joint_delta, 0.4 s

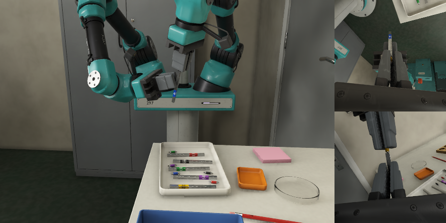R joints 6 50 95 107 73 35, 687 -68 195, 49 84 22, 87 -45 -20, 6. L joints -26 61 47 -1 92 -98, 709 -45 242, -29 -17 -94, 78 -61 -14, 5. Camera 1480 -79 347, -96 0 -29, 0 100 0

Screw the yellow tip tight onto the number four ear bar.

R500500500500499500495 L500502496500505006501
